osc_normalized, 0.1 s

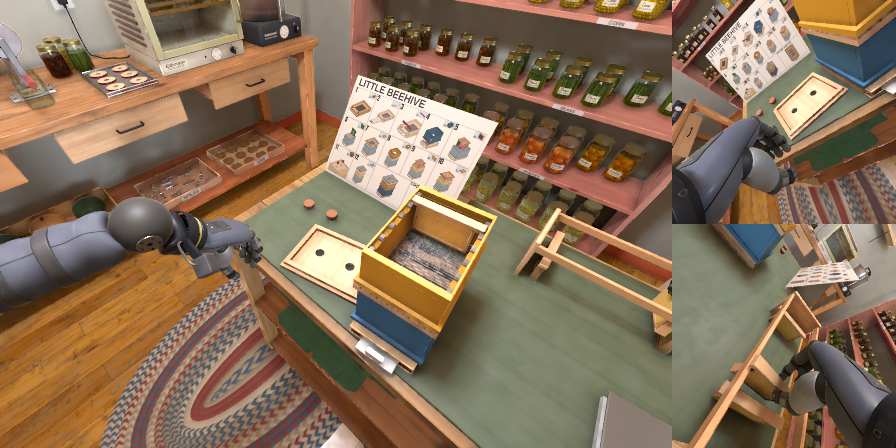R 354 -687 920, 15 -18 -97, 76 64 -1, 5, tips 15 32 124, 16 59 126, 7 44 65, -10 41 58, -21 41 52. L 501 128 934, 0 0 -100, -71 71 0, 24, tips 15 -27 124, 21 -66 125, 4 -66 125, -12 -67 122, -28 -68 109. Base. Camera 130 -9 1421, 69 -8 -72, -11 -99 0

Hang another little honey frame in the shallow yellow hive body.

[-0.003, 0.006, 0.022, -0.063, -0.054, 0.000, 1.00, 0.000, 0.000, 0.000, 0.000, 0.000, 0.000, 0.000, 0.000, -0.009, 0.000, 0.000, 0.000, -0.001, 0.002, -0.007, 0.000, 0.000, 0.000, 0.000, 0.000, 0.000, 0.52, 0.000, 0.000, 0.000, 0.000, 0.000, 0.000, 0.000, 0.000, 0.000, 0.000, 0.000, 0.000, 0.000, 0.000, 0.000, 0.000, 0.000, 0.000]
